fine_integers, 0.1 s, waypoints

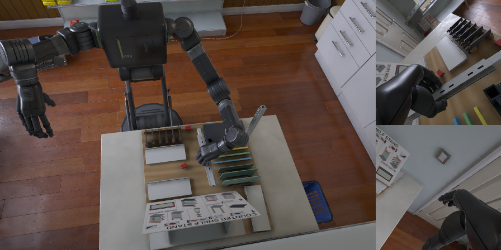R 472 -282 1277, 0 0 -100, 100 0 0, 96, tips 15 -12 123, 21 106 124, 4 106 125, -13 107 122, -28 104 102. L 538 271 910, 5 -2 -100, -1 100 -2, 27, tips 15 -25 124, 21 -67 125, 4 -67 126, -12 -68 121, -28 -65 109. Base. Camera 930 76 1981, -47 11 -88, 15 99 4
47247,-28197,127745,22202,22216,38,9600,1496,-1204,12306,2111,10565,12424,395,10633,12533,-1254,10668,12163,-2814,10435,10223,53803,27108,90992,-143,30902,-278,2688,1526,-2549,12402,2074,-6735,12532,384,-6738,12556,-1213,-6757,12140,-2805,-6471,10937,0,0,0

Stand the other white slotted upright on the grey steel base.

47153,-28103,127817,22223,22221,-27,9600,1492,-1200,12307,2112,10562,12425,393,10631,12533,-1256,10666,12164,-2816,10434,10224,52970,27243,94051,-734,28959,-605,1196,1615,-4440,11888,2104,-5742,12320,407,-6190,12392,-1205,-6619,12114,-2793,-6548,10936,-13,19,2
